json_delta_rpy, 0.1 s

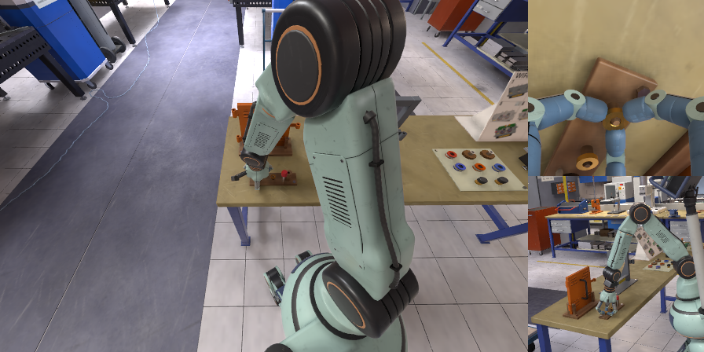R 420 27 17, 23 -11 -97, 86 -45 25, 17, tips 0 -17 132, 14 7 131, -14 8 132. Base. Camera 37 180 658, 49 -23 -84, -43 -90 0

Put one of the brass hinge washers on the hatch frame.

{"arm": {"position": {"x": -0.4, "y": -0.9, "z": 3.9}, "grip": 0.01}}
